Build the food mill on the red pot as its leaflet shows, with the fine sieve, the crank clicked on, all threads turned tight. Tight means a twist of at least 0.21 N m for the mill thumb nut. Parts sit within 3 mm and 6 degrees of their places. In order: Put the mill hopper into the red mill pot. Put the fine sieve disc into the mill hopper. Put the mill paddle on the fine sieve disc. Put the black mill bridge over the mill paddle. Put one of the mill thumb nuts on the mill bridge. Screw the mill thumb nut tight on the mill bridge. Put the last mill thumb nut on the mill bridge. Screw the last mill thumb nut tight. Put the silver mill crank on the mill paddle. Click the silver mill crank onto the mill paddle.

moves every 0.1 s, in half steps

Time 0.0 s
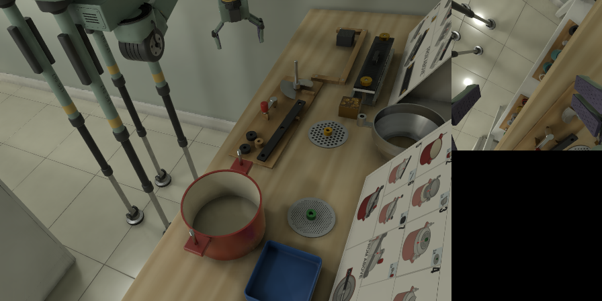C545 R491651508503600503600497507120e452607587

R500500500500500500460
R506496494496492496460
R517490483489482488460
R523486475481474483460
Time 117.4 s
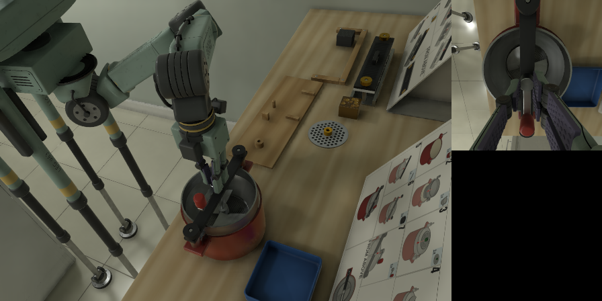C545 R475639364500600500590499455018e469603450

R502534498
R502534498
R502532498
R502514500
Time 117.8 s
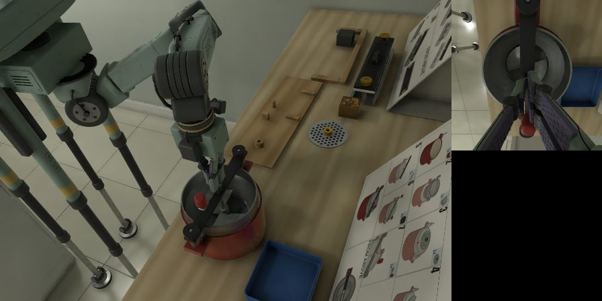C545 R475639364501600500590499456000e469603450

R502496498500500502529
R502488498e496490500
R500486500
hold
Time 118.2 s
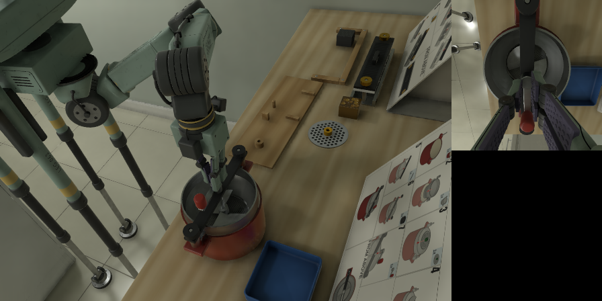C545 R475637364500600500590500455017e468602450

R502496500
hold
R500504500
R498520500
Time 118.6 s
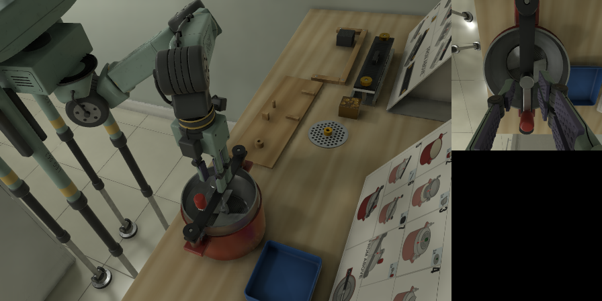C545 R475638364500600499590500455033e468602450

R500534500500500500479
R500530500
hold
hold
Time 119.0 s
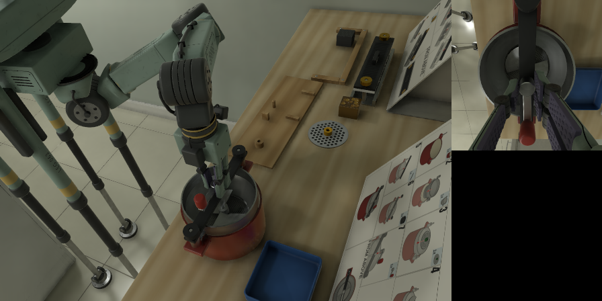C545 R475642364500600500590500456021e470605451

R500500500
hold
hold
R500494498
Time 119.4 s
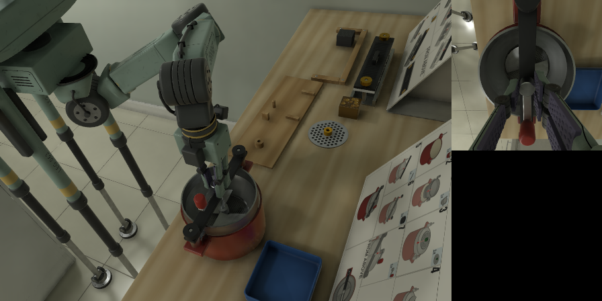C545 R475642364500600500590500456020e470605451

R500490500
hold
R500496500
hold
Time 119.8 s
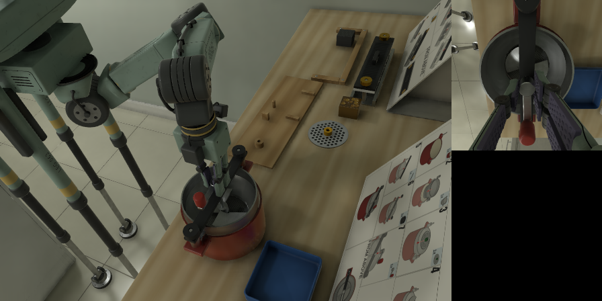C545 R475641363500600499590500455020e469605451

hold
hold
R500502500
R500506500500500500515
R500508500
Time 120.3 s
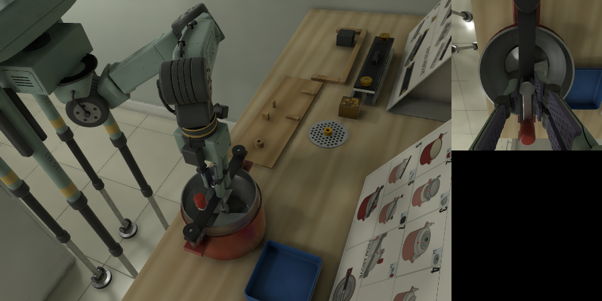C545 R476642363500600500590500455023e470605450

hold
R500502500
hold
hold
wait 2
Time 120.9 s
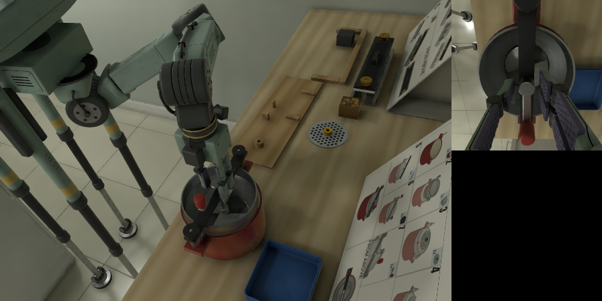C545 R476642363500600500590500455035e470605451

R498460502498500500500e490476500
R496424504494500498500e482462501
R490420508482500493500e483470527
R486450511472500491500e490494560
